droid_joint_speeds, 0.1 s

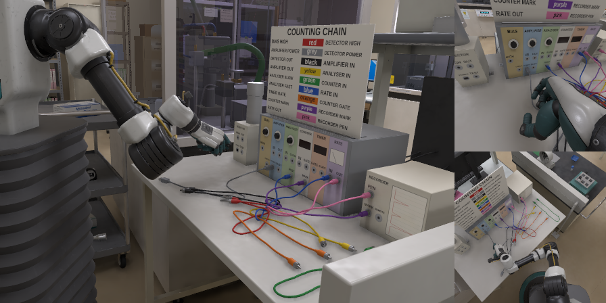R joints -18 40 121 -8 -81 120, 381 -458 911, 53 1 -85, 3 -100 1, 19, tips 17 23 106, 17 71 108, 6 44 74, -10 40 66, -21 39 59. Torso joints 380. Base. Camera -853 -670 1266, 95 13 -27, 14 -99 3

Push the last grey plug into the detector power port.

[-0.45, 0.00, 0.29, 0.10, 0.67, -0.58, 0.81, 0.000, 0.000, 0.000, 0.000, 0.000, 0.000, 0.000, 0.000, 0.000, 0.000, 0.000, 0.000, 0.000, 0.000, 0.000, 0.000, 0.000, 0.000, 0.00]
